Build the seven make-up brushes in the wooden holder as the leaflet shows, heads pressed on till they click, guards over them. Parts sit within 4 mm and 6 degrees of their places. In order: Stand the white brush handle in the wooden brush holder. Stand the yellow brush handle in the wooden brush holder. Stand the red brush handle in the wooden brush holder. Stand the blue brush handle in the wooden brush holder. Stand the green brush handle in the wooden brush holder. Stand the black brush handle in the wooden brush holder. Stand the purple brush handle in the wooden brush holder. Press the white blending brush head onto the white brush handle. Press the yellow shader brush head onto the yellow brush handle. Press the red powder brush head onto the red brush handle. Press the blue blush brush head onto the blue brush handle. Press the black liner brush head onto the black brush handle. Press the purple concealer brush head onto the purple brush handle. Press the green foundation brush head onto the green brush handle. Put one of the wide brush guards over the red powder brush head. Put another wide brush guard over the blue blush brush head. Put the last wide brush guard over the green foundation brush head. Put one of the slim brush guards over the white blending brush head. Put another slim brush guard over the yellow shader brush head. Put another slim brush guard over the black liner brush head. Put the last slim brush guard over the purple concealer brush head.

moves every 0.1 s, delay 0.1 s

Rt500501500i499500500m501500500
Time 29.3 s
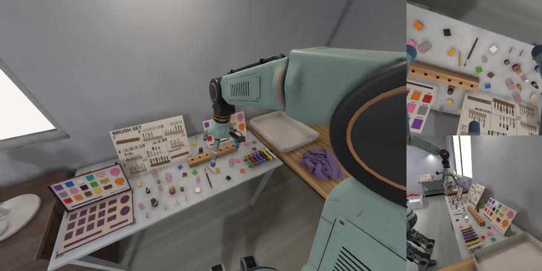C542 R519602347499600500402499480142t500418647i571541647m429541647e547512269

R503501501499503499500t500512500i490494500m510494500
R508504502497506498500
R516507503495510497500t500511500i491495500m509495500
R524510505495514496500t500507499i491495499m509495499
R530513506494516495500t500506500i491495500m509495500
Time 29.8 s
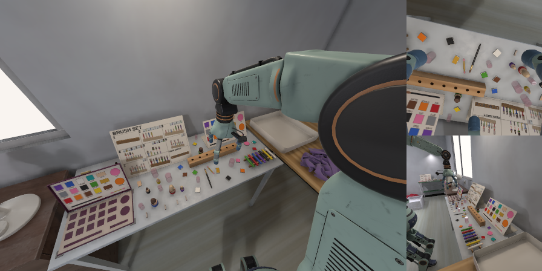C542 R526605349503600494400503495120t500432647i559534647m441534647e547514273

R532514506493516495500t500505500i491495500m509495500
R533515506493515495500t500506500i490494500m510494500
R534515507494516495500t500507500i490494500m510494500
R536516507494516495500t500508500i490494500m510494500
R536516507494516495500t500508500i490494500m510494500
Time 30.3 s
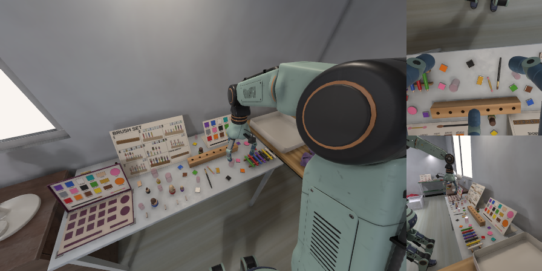C542 R544613352507598480404512524091t500442647i544526647m456526647e549519284

R536517506494516494500t500508500i490494500m510494500
R537517507494516494500t500508500i490494500m510494500
R537518507494516495500t500508500i489494500m511494500
R538519508494516495500t500511500i489494500m511494500
R539519508495516495500t500512500i489494500m511494500
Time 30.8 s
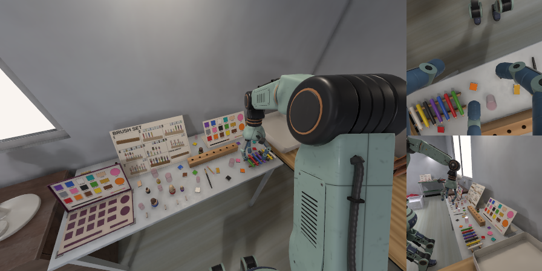C542 R563622355508594467415524548064t500453647i531518647m469518647e554525295

R539519507495516494500t500512500i489494500m511494500
R540520507495516494500t500512500i489494500m511494500
R541521507495516494500t500513500i495497500m505497500
R542522507496516494500t500513500i495497500m505497500
R542523508497516494500t500512500
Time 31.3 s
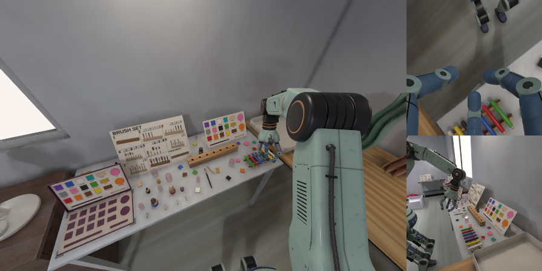C542 R587634359504589455439538569029t500474647i518511647m482511647e566541310

R543525508497516494500t500506497i489493495m511493495
R543526508496516493500t500504499i499499499m501499499
R539526507496515493500t500502500
R534527506497514493500
R526524504498511494500
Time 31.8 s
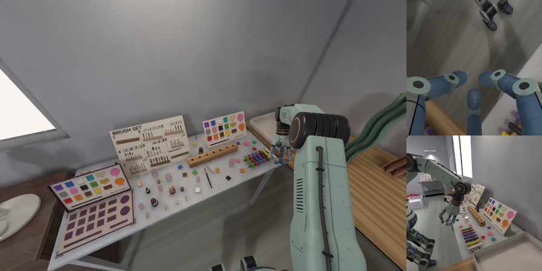C542 R609648363500585448467550580019t500482646i515508646m485508646e580561320

R516520503498508496500
R507512501499504497500
R503506500
R500501500500500500500
hold
